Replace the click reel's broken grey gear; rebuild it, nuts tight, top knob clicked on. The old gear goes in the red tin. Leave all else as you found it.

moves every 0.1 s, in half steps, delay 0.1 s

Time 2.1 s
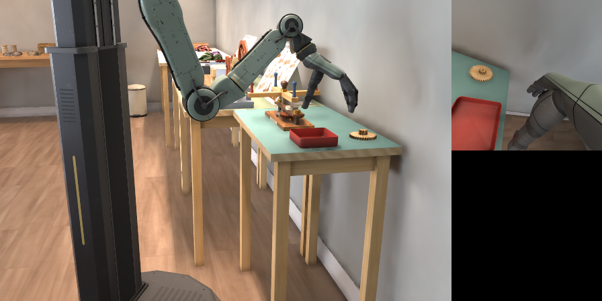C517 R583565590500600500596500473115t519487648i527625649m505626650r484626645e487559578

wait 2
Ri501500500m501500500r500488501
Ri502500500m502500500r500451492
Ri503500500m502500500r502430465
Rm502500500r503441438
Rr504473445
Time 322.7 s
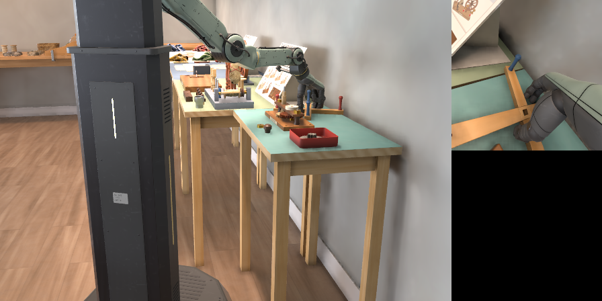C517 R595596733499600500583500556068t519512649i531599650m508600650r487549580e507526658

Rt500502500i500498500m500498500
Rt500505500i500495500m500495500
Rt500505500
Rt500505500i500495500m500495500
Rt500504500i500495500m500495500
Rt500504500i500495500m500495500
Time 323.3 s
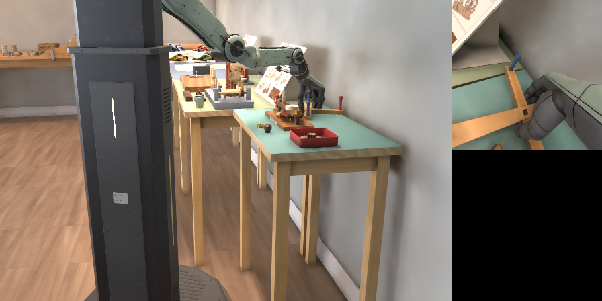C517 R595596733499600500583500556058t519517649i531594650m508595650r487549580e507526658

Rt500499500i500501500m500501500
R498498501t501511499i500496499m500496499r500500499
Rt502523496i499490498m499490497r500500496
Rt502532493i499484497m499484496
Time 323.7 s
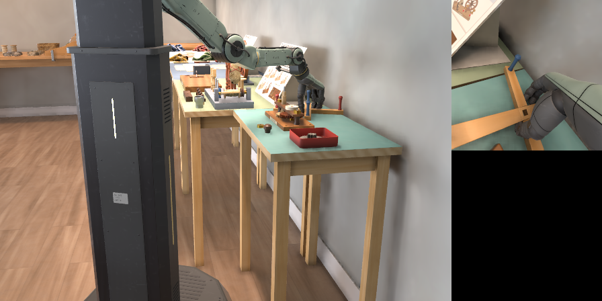C517 R595596733499600500583500556052t520521649i531592650m508593650r487549579e507526658

Rt502529493r500500496
Rt502530492i499483497m499483495r500500497
Rr500500497
Rr500500497
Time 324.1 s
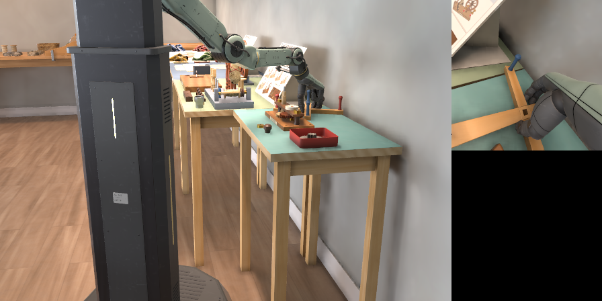C517 R594596733499600500583500556049t520523648i530590649m509591649r487549574e507526658

Rm499484496r500501497
hold
Rt502530493r500501497
hold
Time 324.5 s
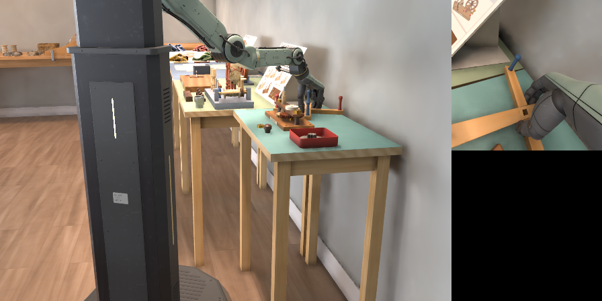C517 R595596733499600500583500556048t520522648i530589649m509590650r487550570e507526658

R500498500
Rt502531492r500501498
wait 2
R500490500
R500482500
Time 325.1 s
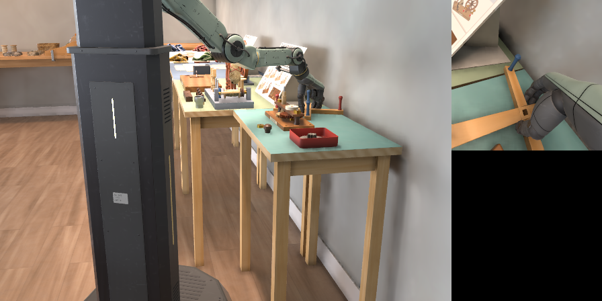C517 R595596733499600500583500556048t520522648i530589649m509590650r487551567e507526658

R499474498500498500500
R495466497500494500500
R487450491500488500500
R480438483500482500500
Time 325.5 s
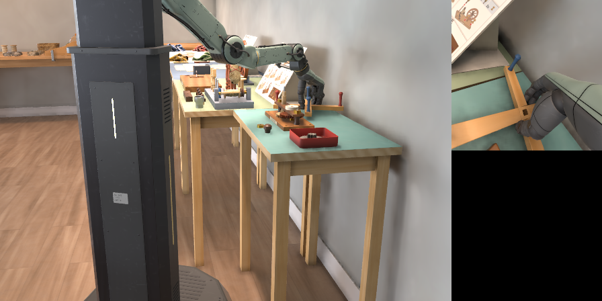C517 R594591733500600500582500557048t519522648i530589649m509590650r487551567e506528657

R475432478500476500500
R471432477500470500500
R468438476501468502500
R467446472499466502500
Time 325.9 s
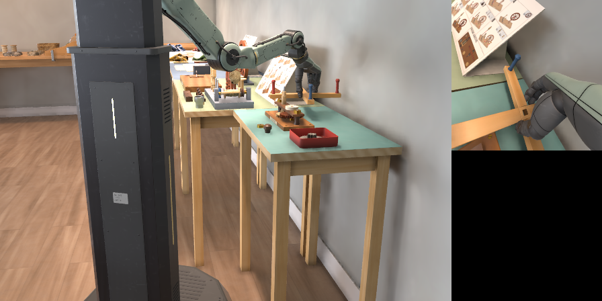C517 R588575728501600501568499573048t519522648i530589649m509590650r487551567e503534650

R467448472499464502500
R467450472499466502500
R468454474499468502500
R470460475499468502500
